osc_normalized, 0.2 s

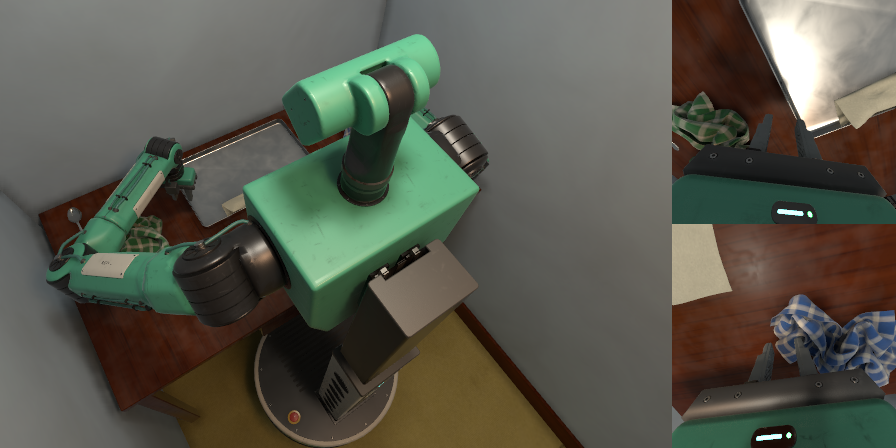R 515 -457 892, 0 0 -100, 100 -1 0, 31. L 581 190 894, 0 0 -100, -58 -81 0, 34. Base. Camera -197 282 1996, 36 -34 -87, -57 -82 9

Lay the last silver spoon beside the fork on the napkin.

[0.002, -0.001, -0.002, 0.000, 0.000, 0.000, 0.44, 0.077, 0.118, -0.006, 0.001, 0.002, 0.083, 0.38, 0.000, 0.000, 0.000]
